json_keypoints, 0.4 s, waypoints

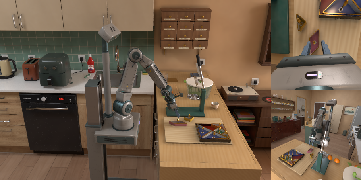R 465 105 109, 43 8 -90, 18 -98 0, 37. Base. Camera 319 -1724 1108, -9 91 -40, 100 9 -1
{"arm": {"points": [413.3, 95.8, 217.2, 459.5, 133.0, 109.1, 469.8, 77.0, 109.2]}, "base": [0.0, 0.0, 0.000]}

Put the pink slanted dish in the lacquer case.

{"arm": {"points": [397.3, 103.5, 206.6, 443.5, 140.9, 98.5, 453.9, 84.9, 98.7]}, "base": [0.1, 0.0, 0.000]}
